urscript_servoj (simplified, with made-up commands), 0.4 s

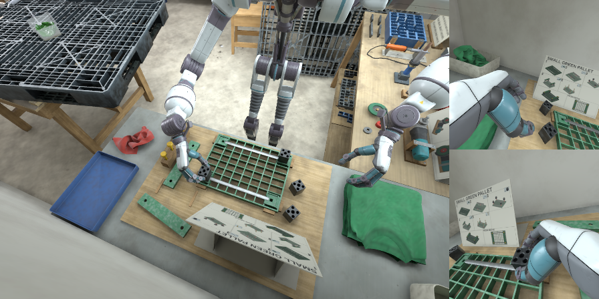R joints 25 31 -19 94 64 -48 26, 693 -142 868, -1 75 -66, 100 0 -2, 41, tips 22 26 153, 30 87 154, 6 88 154. L joints 18 94 -44 121 -6 -16 148, 544 414 992, 33 -63 -71, -89 -46 0, 61, tips 22 -17 153, 30 -98 155, 6 -99 154. Torso joints 555. Base. Camera 1027 136 1726, -48 -23 -85, -37 93 -5
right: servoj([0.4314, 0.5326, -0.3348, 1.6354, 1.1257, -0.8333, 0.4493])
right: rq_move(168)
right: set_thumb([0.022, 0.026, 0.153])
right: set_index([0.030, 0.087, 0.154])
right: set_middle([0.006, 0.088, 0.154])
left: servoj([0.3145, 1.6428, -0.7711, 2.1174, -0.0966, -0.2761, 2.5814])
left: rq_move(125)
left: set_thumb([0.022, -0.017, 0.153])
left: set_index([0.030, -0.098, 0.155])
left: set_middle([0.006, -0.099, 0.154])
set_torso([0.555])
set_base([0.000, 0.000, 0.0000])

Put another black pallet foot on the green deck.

right: servoj([0.4290, 0.5278, -0.3377, 1.6221, 1.1300, -0.8250, 0.4347])
right: rq_move(200)
right: set_thumb([0.024, 0.044, 0.150])
right: set_index([0.030, 0.075, 0.152])
right: set_middle([0.006, 0.082, 0.152])
left: servoj([0.3143, 1.6425, -0.7705, 2.1170, -0.0955, -0.2758, 2.5803])
left: rq_move(126)
left: set_thumb([0.022, -0.018, 0.153])
left: set_index([0.030, -0.097, 0.155])
